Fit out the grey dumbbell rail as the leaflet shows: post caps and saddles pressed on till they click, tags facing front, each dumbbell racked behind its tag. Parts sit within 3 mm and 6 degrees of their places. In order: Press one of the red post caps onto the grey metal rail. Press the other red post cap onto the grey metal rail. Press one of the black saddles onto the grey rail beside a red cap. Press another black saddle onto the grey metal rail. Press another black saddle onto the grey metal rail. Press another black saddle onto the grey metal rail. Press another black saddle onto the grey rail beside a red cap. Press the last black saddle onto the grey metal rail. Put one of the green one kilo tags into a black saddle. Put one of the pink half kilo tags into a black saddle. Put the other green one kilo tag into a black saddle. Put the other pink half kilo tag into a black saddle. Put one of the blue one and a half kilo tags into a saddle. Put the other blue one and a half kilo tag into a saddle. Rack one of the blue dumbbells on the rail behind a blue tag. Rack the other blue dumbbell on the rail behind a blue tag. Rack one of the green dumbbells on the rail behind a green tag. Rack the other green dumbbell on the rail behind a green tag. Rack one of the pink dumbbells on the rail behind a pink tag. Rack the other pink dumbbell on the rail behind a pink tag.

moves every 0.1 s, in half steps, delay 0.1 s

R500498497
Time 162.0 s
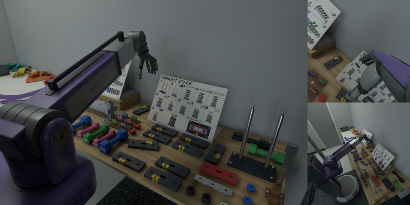C525 R490582516500600500545500589093t515490622i521603619m504605623r487605619l472601598e472539467

hold
Ri501500500r500493502l500498501
Ri502500500m501500500r500464501l501481507
Rm502500500r501442485l504457503
Rm502500500r503438464l509439482
Ri501500500r504460461l509451468
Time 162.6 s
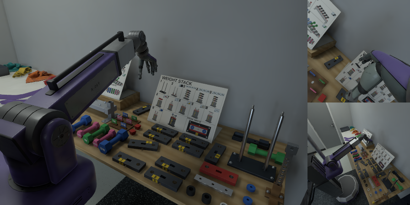C525 R489582516500600500545500589093t515490622i523603619m505605623r487572621l473583605e472539467

Rr503483471l507473470
Rr501497489l503492483
Rr500499495
Rr500499497 B500502500
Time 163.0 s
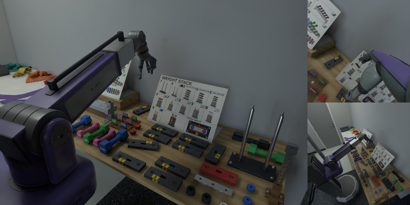C525 R489582516500600500545500589093t515490622i524603619m506605623r491532581l481533574e472539467

Rl501500498 B499508500
Rl501500499 B499515500
B498523500
B498531500
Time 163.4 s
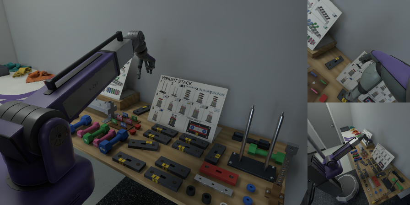C525 R487582517500600500545500589093t515490622i524603619m506605623r491532579l482532571e469539468

B497539499
B497546499
B496552500
B495557500
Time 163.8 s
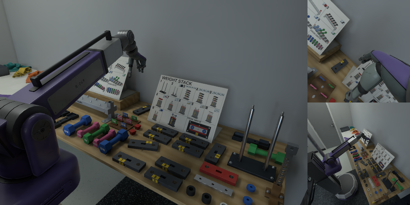C525 R473582523500600500545500589093t515490622i524603619m506605623r491532579l482532571e455539474

B495563499
B495568499
B495571500
B494573500
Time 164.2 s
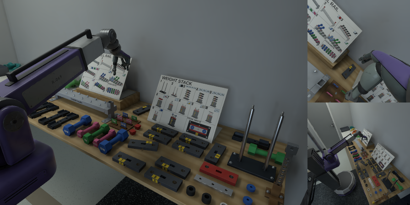C525 R450582533500600500545500589093t515490622i524603619m506605623r491532579l482532571e432539483

B494575499
B494575499
B494575499
B494574500
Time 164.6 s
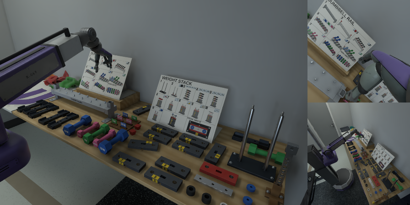C525 R422582544500600500545500589093t515490622i524603619m506605623r491532579l482532571e403539495

B494573500
B495570499
B495567499
B495561500
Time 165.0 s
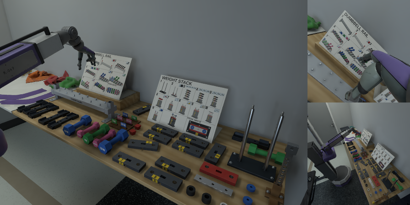C525 R394582556500600500546500589093t515490622i524603619m506605623r491532579l482532571e376539507

B496557500
B496550499
B497544499
B497537500
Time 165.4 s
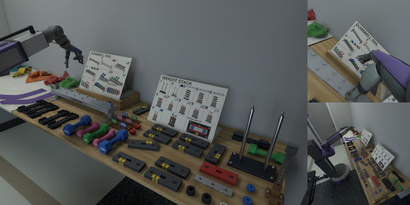C525 R372582565500600500546500589093t515490622i524603619m506605623r491532579l482532571e354539516

B498530500
B498522500
B499514500
hold
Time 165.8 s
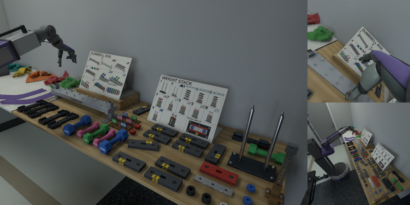C525 R360582570500600500546500589093t515490622i524603619m506605623r491532579l482532571e342539521

hold
hold
hold
hold
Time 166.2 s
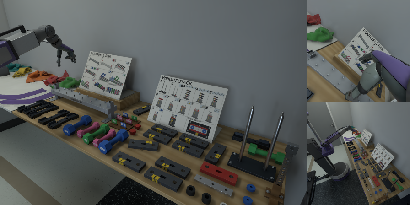C525 R359582570500600500546500589093t515490622i524603619m506605623r491532579l482532571e341539521

R509498492t500504500i500497501m500497500
R521498485t500507500i500494502m500493500
R541498474t500510500i500491503m500490500
R561498464t500511500i500492502m500489500
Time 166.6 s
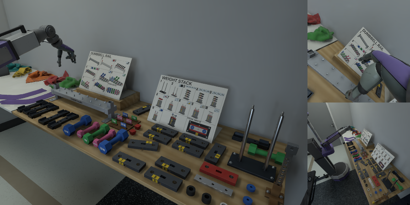C525 R361582569500600500546500589093t515494622i524601620m506602623r491532579l482532571e342539520

R585498452t500511500i500491502m500489500
R600498442t500511500i500491501m500489500
R610498436t500510500i500490501m500489500
R613500433500498500500t500508500i500489500m500488500
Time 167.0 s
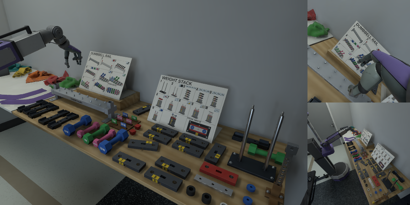C525 R376582561500600500546500589068t515507622i524590623m506589623r491532579l482532571e355539513

R616508434t500506500i500495500m500495500
R616522434t500505500i500496500m500495500
R616544434t500501500i500498500
R615562432t501511498i499489500m500489498r500499496l501500498
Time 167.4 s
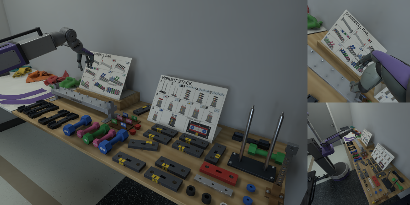C525 R400584547499600500545500589049t515515622i524581623m506579623r491532579l482532571e375540502

R615578432499500498500t500497500i500497500m500499500r500500499l501500500
R613586433t500499500m500502500l500500501
R613592433t499497501
R615592435
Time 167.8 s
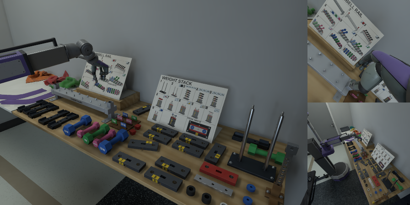C525 R423600534499600500544501590043t515517622i524575623m506575623r491531578l482532570e395553491

R616592434
R613590433500498497500
R613592433
R612592435
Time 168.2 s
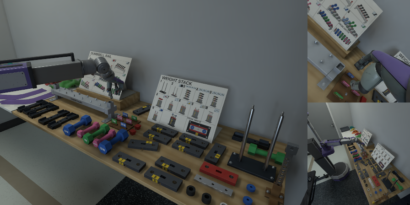C525 R447619521500600500544500590045t515517622i524577623m506577623r491532578l481532571e417569481

R612592435
R606590440
R589580448
R571568458
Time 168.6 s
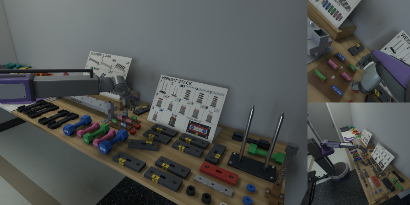C525 R470638508500600500543500590044t515518622i524577623m506577623r491532578l481532571e438586471

R548546471
R527530483
R512512493
R503502497500498500500
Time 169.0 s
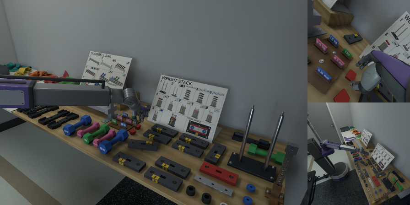C525 R481649501500600500544500590044t515518622i524577623m506577623r491532578l481532571e449595466

hold
R499496498500500500500
hold
hold
hold
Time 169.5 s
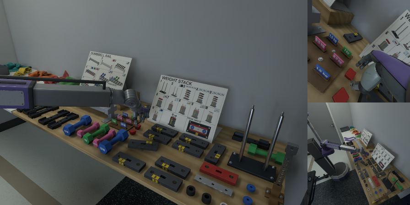C525 R482650501500600500543500590044t515518622i524577623m506577623r491532578l481532571e450596465

R497498500
R497496500
R497496500
R497496500
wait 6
R494504502500510500500
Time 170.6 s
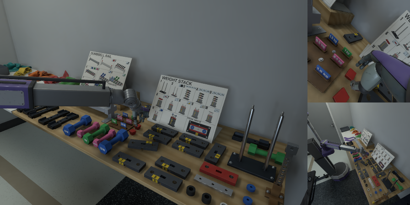C525 R481650501500600500543500590044t515518622i524577623m506577623r491532578l481532571e449596465

R488512504500518500500
R490520503499514498500
R493524501499506498500
R497524500
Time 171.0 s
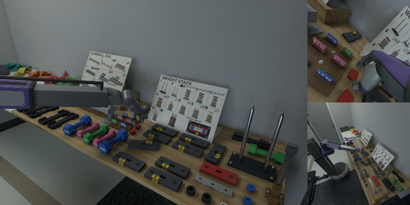C525 R480652501500600500550500586044t515518622i524577623m506577623r491532578l481532571e446598467

R500518500
R500508500
hold
hold
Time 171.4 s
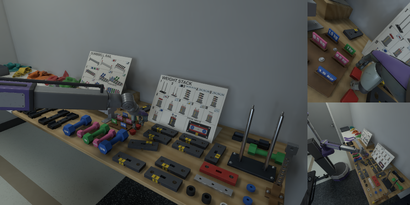C525 R480656501500600499551500586044t515518622i524577623m506577623r491532578l481532571e446601467

hold
Rt500505500i500496500m500497500
R499500498t500509500i500493500m500493500
Rt500507500i500490500m500490500
Rt500505500i500495500m500495500
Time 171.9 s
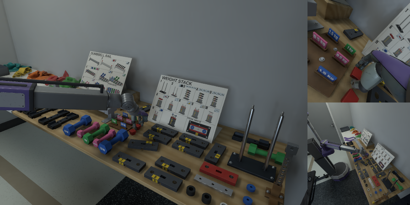C525 R480656501500600499551500586034t515523622i524572623m506573623r491532578l481532571e446601467

Rt500505500i500495500m500495500
Rt500505498m500499499l501500500
Rt501513496i499493499m500494498r500499496l501500497
Rt502522492i498489497m500490496l502499496
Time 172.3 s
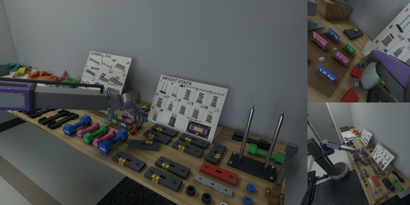C525 R480656501500600499551500586027t515526622i524568623m506569623r491532578l482532570e446601467

Rt503523492i498487497m500489496r500499496
R497494500t503524492i498486497m500487496r500499496l502500496
R497486500r500499496l502500496
R496470501t503523491m499488496r500499496
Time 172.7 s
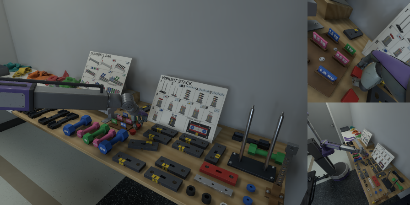C525 R480656501500600499551500586025t515527622i523567623m507567622r492530574l483531565e446601467

R489452506t503522492i499487497m499489496r500499496l501499496
R476432515t503519493i499489497m499490496r500499496l500499496
R459418526t502517494i499490497m500491497r500499496
R439412539t502516495i499491498m500492497r500499496l500500497
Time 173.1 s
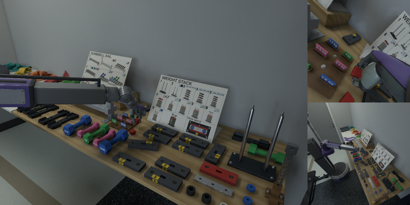C525 R477646504500600499551500586025t515527622i524567623m506567623r492529569l483530560e443594468

R420414550501502502500t502518494i499490498r500500496
R404422563t502522492i498488497m499490496r500500496
R398440565500502500500l501501499
R397460566500502500500r500500497
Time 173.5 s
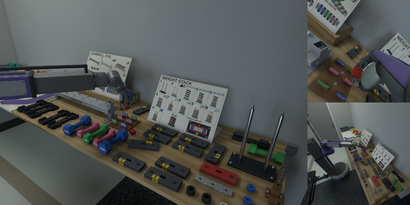C525 R460629514500600500552500585025t515527622i524566623m506567622r492529566l483530557e429579476

R398478565t503522492
R410490558t503523491i499487497m500489496
R425496548501500502500t503524491
R445498534
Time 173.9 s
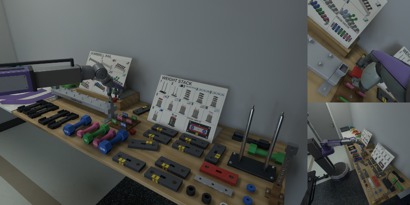C525 R441625527501600500553500585025t515527622i524567623m506567622r492529565l483531556e410574486

R462498523l500500501
R480498511t502523492
R493498504t502522492i498488497m499490496
Rt502521493
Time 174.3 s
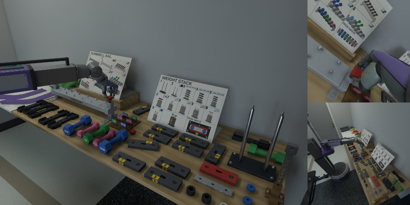C525 R434625531500600500553500585025t515527622i524566623m507567622r492529565l483531556e403574491

Rt502520493m499490497
Ri498489497
R499498498500502500500m500491497
hold
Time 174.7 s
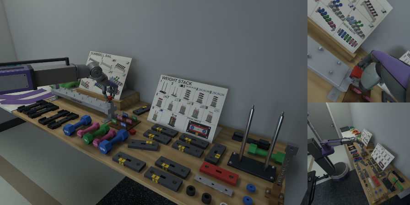C525 R434625532500600500553500585025t515527622i524567623m506567623r492529564l483531556e403574491

hold
Rt503522492i499488497m499489496
hold
hold
R505504496502502499500
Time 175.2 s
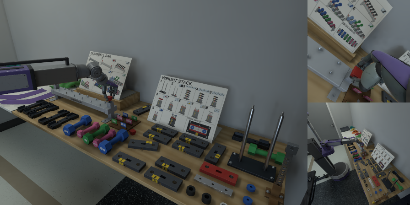C525 R434625532500600500554500584025t515527622i524567623m506567623r492529564l483531556e402574491

R506508495502506496500
R503510495
R500510497
R500512497
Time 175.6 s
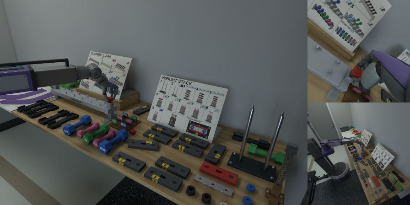C525 R435627531502600501556498583025t515527622i524567623m506567623r492529564l483531556e402576490

R499516498
R499518498
R500518500
R500516500
